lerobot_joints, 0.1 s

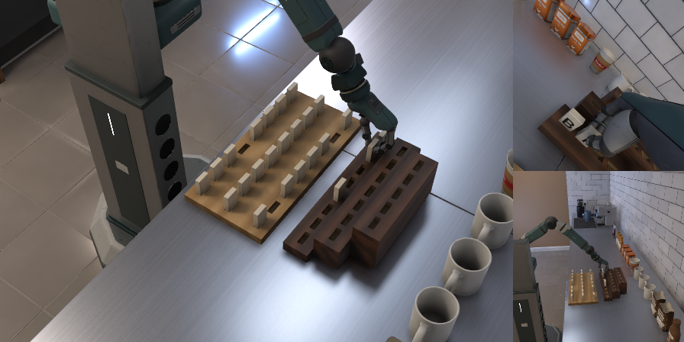R joints 93 48 88 8 -4, 35 -662 932, -5 1 -100, 0 -100 -1, 8, tips 15 33 124, 24 56 126, 6 56 125. Torso joints 685. Base. Camera -970 -1090 2099, 52 39 -76, 58 -81 -2
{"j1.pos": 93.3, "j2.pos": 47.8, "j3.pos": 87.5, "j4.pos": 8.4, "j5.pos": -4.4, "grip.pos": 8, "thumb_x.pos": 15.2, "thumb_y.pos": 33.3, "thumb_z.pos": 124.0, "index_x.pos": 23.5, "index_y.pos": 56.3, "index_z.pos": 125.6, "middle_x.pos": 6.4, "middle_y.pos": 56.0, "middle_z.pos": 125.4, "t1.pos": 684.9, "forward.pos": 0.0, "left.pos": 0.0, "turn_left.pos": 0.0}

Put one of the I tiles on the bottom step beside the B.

{"j1.pos": 93.3, "j2.pos": 48.1, "j3.pos": 87.5, "j4.pos": 8.2, "j5.pos": -4.4, "grip.pos": 13, "thumb_x.pos": 15.2, "thumb_y.pos": 30.1, "thumb_z.pos": 124.0, "index_x.pos": 23.5, "index_y.pos": 59.2, "index_z.pos": 125.6, "middle_x.pos": 6.4, "middle_y.pos": 58.9, "middle_z.pos": 125.3, "t1.pos": 684.9, "forward.pos": 0.1, "left.pos": 0.0, "turn_left.pos": 0.0}
